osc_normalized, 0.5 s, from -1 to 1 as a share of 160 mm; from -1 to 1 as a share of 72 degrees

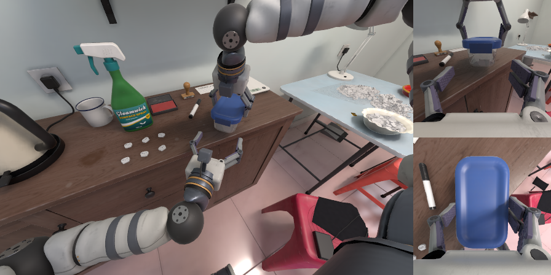R 453 -278 91, 24 -28 -93, -76 -65 0, 97. L 372 -192 48, 70 -71 -3, -71 -70 0, 108. Camera 132 -35 348, 63 -30 -72, -44 -90 0

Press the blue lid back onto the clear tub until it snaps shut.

[0.194, -0.303, -0.038, 0.001, 0.000, -0.218, -0.46, -0.037, 0.035, 0.102, 0.000, 0.000, 0.000, -0.80]
